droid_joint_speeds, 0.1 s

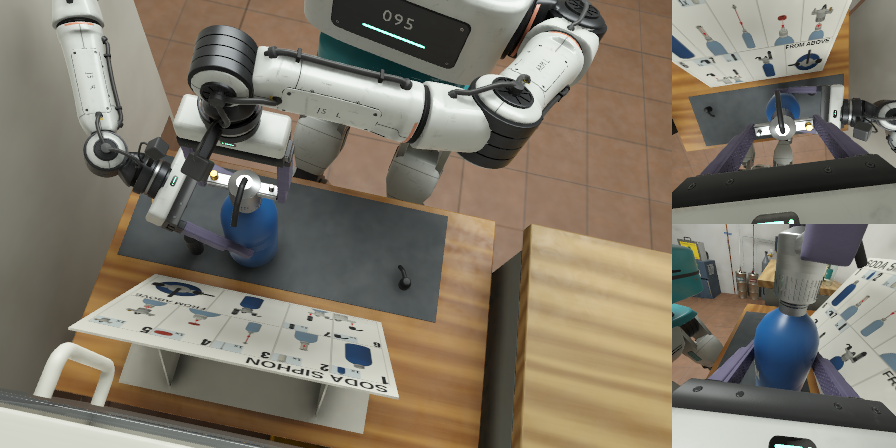R joints 75 60 -96 95 -24 54 -97, 433 -105 106, -8 92 -38, 100 9 0, 92. L joints 110 -12 -85 59 107 -100 -96, 434 -117 254, 0 0 -100, 19 -98 0, 106. Torso joints 306. Base. Camera 719 73 931, -38 -6 -92, -37 92 10

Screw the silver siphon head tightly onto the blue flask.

[0.00, 0.00, 0.00, 0.00, 0.00, 0.00, 0.00, 0.32, -0.12, -0.01, 0.19, 0.00, -0.21, -0.12, -1.84, 0.24, -0.001, 0.000, 0.000, 0.00]
